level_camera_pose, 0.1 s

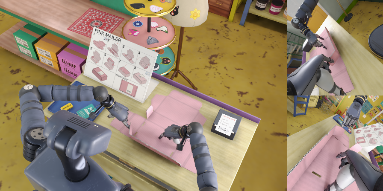R 147 1317 798, 0 100 3, -83 -1 55, 73, tips 15 -14 122, 16 104 124, 6 44 75, -10 40 66, -21 39 60. L -108 1265 889, -4 97 25, -89 -15 44, 71, tips 15 12 123, 16 -104 125, 6 -44 74, -10 -41 66, -21 -39 59. Base. Camera 2190, 1 76 64, 100 -1 0
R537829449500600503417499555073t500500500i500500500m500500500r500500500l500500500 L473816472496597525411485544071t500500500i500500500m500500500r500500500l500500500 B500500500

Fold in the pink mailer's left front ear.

R537835448500600500416500554058t500508501i504487503m499500500r499500500 L480816471496597525411485544072t499500500i499496498
